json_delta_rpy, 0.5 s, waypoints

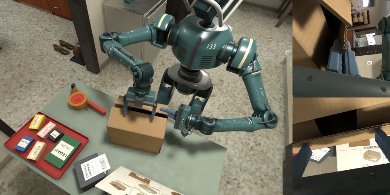R 523 -107 253, 27 8 -96, -26 97 1, 110. L 433 -29 220, 1 -99 -12, -44 -11 89, 3. Base. Camera 889 70 893, -57 -24 -79, -44 89 6

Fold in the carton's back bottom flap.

{"right": {"position": {"x": -11.8, "y": -3.3, "z": -38.2}, "rotation": {"roll": -0.3, "pitch": 0.7, "yaw": 0.2}}, "left": {"position": {"x": -13.6, "y": -3.3, "z": 18.4}, "rotation": {"roll": 6.8, "pitch": -24.4, "yaw": -1.3}, "grip": 0.00}, "base": {"forward": -0.1, "left": 0.0, "turn_left": 0.0}}
